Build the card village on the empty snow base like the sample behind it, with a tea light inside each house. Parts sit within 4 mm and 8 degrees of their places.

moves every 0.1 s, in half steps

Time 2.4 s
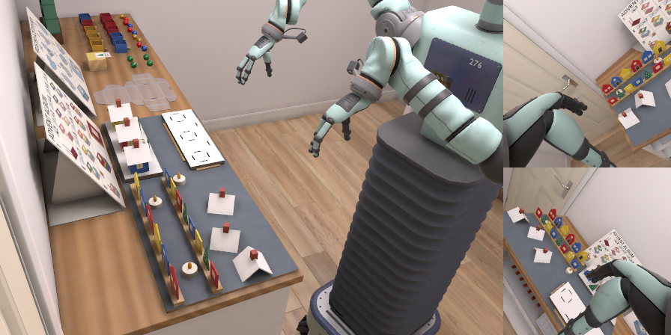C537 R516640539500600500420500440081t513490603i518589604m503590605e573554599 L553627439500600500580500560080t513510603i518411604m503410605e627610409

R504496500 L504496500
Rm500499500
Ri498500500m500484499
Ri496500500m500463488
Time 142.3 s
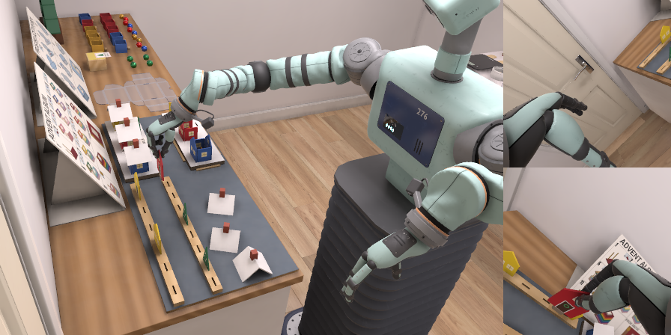C537 R458663473492600497405492470000t513534605i514545606m506537555e518641546 L562641361500600500591500542080t513510603i518411604m503410605e654594346

R518478603
R520484605
R520488605
R520492605
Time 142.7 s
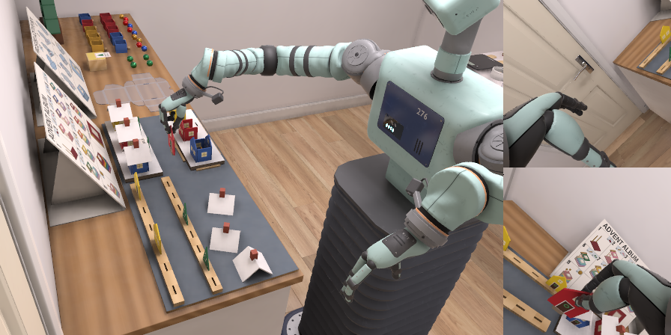C537 R462660493493600497405492470000t513535605i514546606m506537555e526636566 L562641361500600500591500542080t513510603i518411604m503410605e654594346

R520494605
R518498605
R518502605
R520508603e565466561
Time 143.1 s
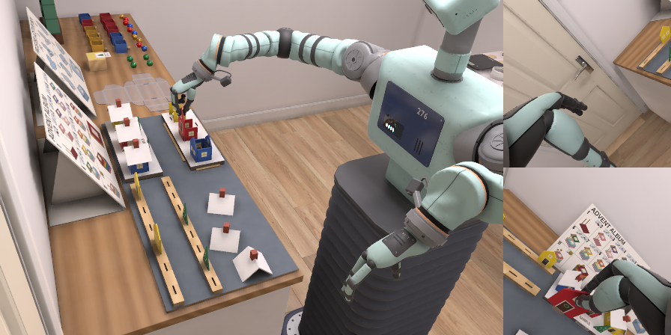C537 R466660519493600497405492470000t513535605i514546606m506537555e540628583 L562641361500600500591500542080t513510603i518411604m503410605e654594346

R520510601e570472555
R520514601e568478547
R520522601e562496537
R518532597
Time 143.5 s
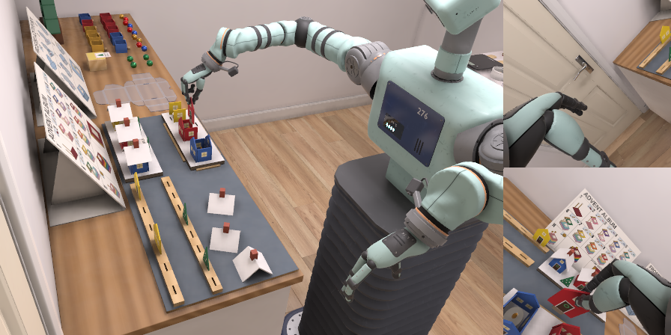C537 R470664541493600497405492470000t513535605i514546606m506537555e555625593 L562641361500600500591500542080t513510603i518411604m503410605e654594346

R518540593
R517552579
R511560561
R504558536
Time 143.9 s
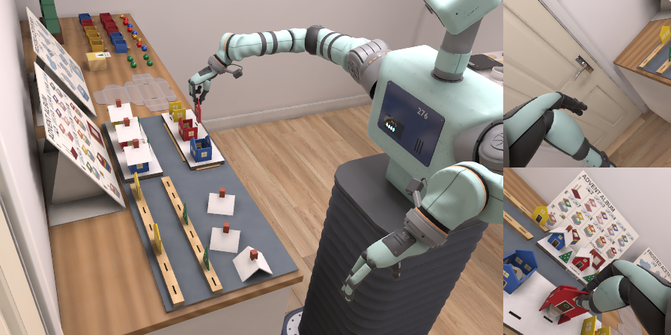C537 R473675558493600497405492470000t513535605i514546606m506537555e565632597 L562641361500600500591500542080t513510603i518411604m503410605e654594346

R497554514
R494540500
R494526496
R498512498
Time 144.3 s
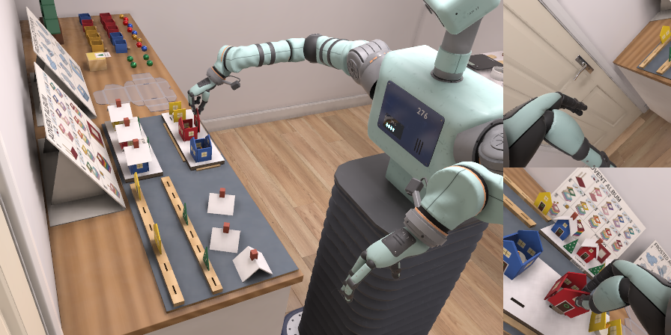C537 R472684560493600497405493470000t513535605i514546606m506537555e565638595 L562641361500600500591500542080t513510603i518411604m503410605e654594346

hold
hold
hold
hold
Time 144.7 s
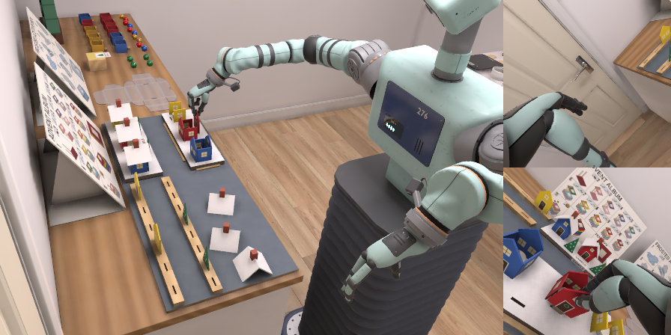C537 R471686560493600497405493470000t513535605i514546606m506537555e565639595 L562641361500600500591500542080t513510603i518411604m503410605e654594346

R502496498
hold
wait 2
R502498498
R500498496502496504500
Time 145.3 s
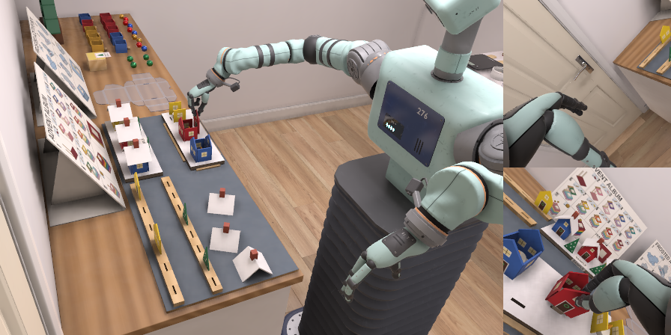C537 R471686559493600497405493470000t513535605i514546606m506537555e564639595 L562641361500600500591500542080t513510603i518411604m503410605e654594346

R500500498
R500502500
R502502500
R502502500
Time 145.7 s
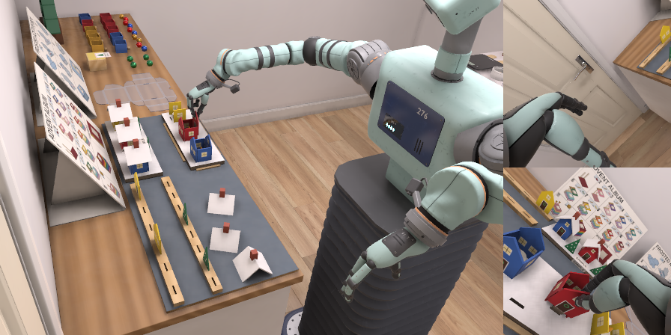C537 R471687559491600498406491468000t513535605i514546606m506537555e564640595 L562641361500600500591500542080t513510603i518411604m503410605e654594346

R502504500
R504506500
R504508500
R502508500
